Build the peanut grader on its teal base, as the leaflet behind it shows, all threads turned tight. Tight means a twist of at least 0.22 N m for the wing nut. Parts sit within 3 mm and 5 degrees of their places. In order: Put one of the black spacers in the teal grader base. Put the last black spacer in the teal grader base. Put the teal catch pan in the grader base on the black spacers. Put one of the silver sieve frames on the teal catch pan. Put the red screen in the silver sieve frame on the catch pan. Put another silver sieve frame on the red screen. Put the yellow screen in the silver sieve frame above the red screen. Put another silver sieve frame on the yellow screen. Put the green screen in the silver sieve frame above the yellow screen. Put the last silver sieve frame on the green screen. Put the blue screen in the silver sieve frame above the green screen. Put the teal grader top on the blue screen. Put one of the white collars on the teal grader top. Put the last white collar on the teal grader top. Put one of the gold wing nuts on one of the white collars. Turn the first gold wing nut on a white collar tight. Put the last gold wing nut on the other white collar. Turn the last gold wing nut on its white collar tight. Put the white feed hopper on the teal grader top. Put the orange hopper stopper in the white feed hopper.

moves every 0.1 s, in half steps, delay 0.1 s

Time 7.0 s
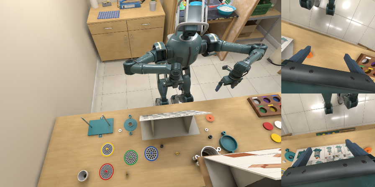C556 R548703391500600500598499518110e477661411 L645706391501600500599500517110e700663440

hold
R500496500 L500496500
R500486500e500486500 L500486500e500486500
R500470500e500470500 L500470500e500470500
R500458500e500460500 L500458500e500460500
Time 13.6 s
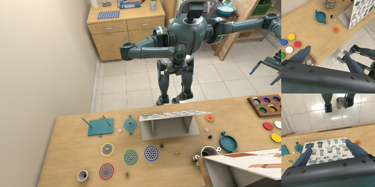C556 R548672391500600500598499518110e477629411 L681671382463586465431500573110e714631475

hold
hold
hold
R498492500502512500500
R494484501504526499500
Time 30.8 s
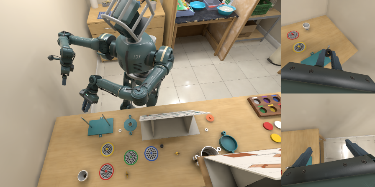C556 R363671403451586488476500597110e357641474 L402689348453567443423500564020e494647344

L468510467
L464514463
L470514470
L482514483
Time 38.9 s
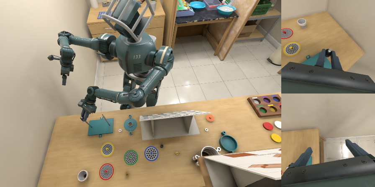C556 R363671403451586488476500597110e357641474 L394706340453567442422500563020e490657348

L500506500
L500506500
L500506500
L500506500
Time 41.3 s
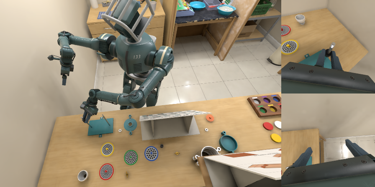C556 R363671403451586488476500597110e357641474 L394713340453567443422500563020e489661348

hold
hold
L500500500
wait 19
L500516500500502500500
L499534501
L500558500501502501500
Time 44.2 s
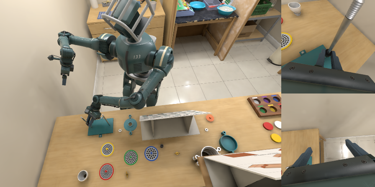C556 R363671404451586488476500597110e357641474 L394732340452567444423499564020e489670351

L499550501
L499534501
L500520500
L500510500
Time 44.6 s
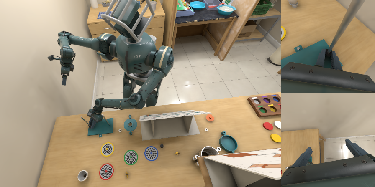C556 R363671403451586488476500597110e357641474 L394741340452567444423499564020e488677355

hold
hold
L499498501500500500517
hold
hold
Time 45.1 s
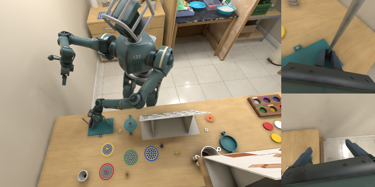C556 R363671403451586488476500597110e357641474 L394742340452568444423499564021e488678355

hold
hold
hold
L503498500
L509488508
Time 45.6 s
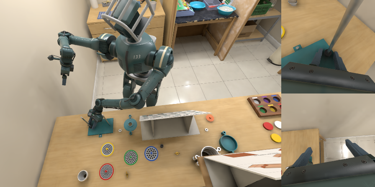C556 R363671403451586488476500597110e357641474 L394742340452567444423499564037e488678355

L517474519
L531456537e516472475
L544438552e519462470
L557426554499498499500
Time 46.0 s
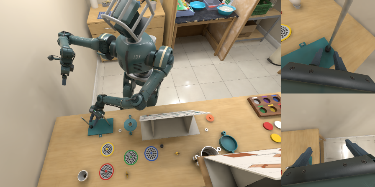C556 R362671403451586488476500597110e357641474 L399734346452567444423499564037e490674351

L567420548
L575418532503494497500
L580420514504490496500
L587422498504490496500
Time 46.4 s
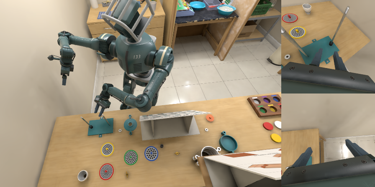C556 R363671404451586488476500597110e357641474 L414717355454568443421499562037e497666344

L590424487506490495500e558452466
L591426475506488495500e565448468
L591430467506486495500
L593434460507486493500
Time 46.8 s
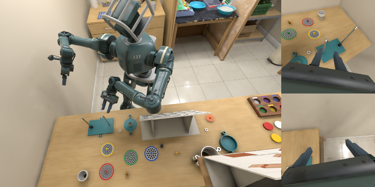C556 R363671404451586488476500597110e357641474 L434700352461572442417499555037e510656336

L592438455509486495500
L593440451509484495500
L593442448509484495500
L592444444509484495500
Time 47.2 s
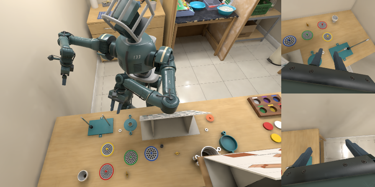C556 R363671403451586488476500597110e357641474 L454686342470577443411499546037e530648332

L591448440509484495500e601470511
L590450438509486495500
L590452438507486496500
L588458437507486496500
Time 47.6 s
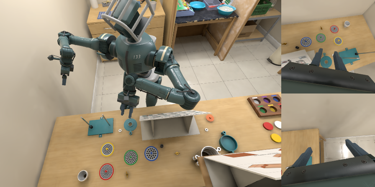C556 R363671404451586488476500597110e357641474 L474675329478581446407499536037e554643334

L590460433507486496500
L589466431509488498500
L589470428509488498500
L589478428506488497500
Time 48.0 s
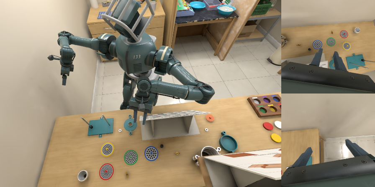C556 R363671404451586488476500597110e357641474 L494666314485585449404499527037e572642341

L583490431504490499500
L570510440504492499500e541508528
L552526453e531508523
L530530473500498497500
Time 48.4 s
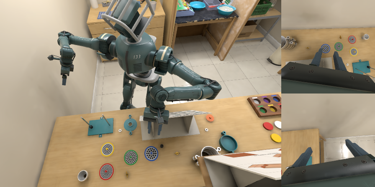C556 R363671403451586488476500597110e357641474 L511666300489587451402499520037e583644348

L512526489
L501514499
L500504500
hold
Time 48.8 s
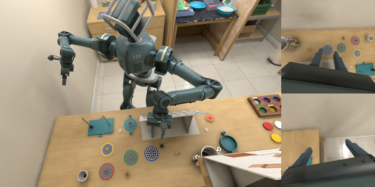C556 R363671403451586488476500597110e357641474 L514670297490587451402500520037e585645350

hold
B500501503
B499503511
B499505522
B499508533
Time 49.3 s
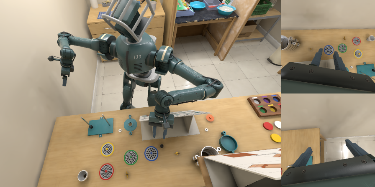C556 R364671401451586487474500597110e357641473 L517670298491587451402500518037e587645351

B498511544
B497513554
B497514561
B497516566
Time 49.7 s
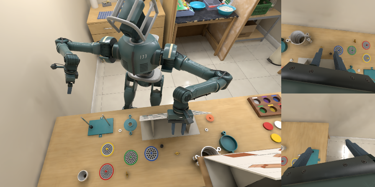C556 R377671382453586480460500592110e359641454 L544670302499587450400500503037e603645364

B497517572
B496518575
B496518577
B496517575
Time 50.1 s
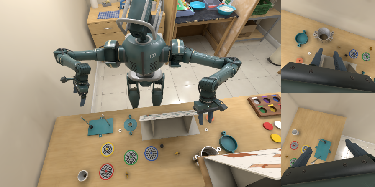C556 R402671357459586470441500581110e367641424 L582671317510587451402500481037e625645389

B496517574
B496517570
B497515563
B498513557
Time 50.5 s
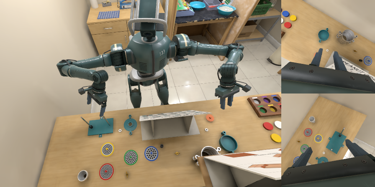C556 R431671339467586462425500566110e383641396 L615671339520587454408500460037e642645420

B498511549
B498509538
B499507527
B500504516
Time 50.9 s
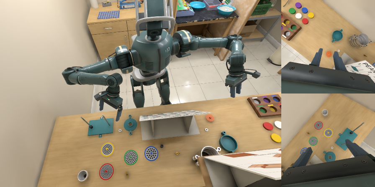C556 R451671331472586458416500555110e396641379 L633670357526587458415500447037e649645443

hold
hold
hold
hold
